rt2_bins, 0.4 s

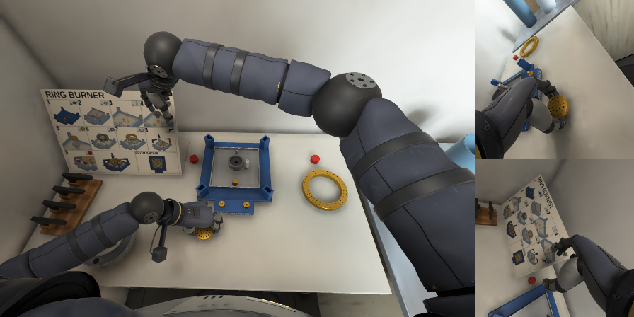R 528 257 284, 1 0 -100, 66 75 0, 62, tips 15 8 124, 24 85 125, 6 85 125, -10 40 66, -22 39 60. L 304 129 24, -1 1 -100, -32 95 1, 48, tips 15 -14 124, 24 -77 125, 6 -77 125, -10 -40 63, -21 -39 57. Base. Head 6 54. Camera 123 8 671, 58 6 -81, 10 -100 0

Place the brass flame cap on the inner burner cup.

0 128 128 128 128 128 128 89 128 128 128 128 128 128 128 128 128 128 128 128 128 128 128 168 116 171 128 128 163 167 128 127 128 127 130 128 128 129 128 128 128 124 128 127 126 128 128 128 128 128
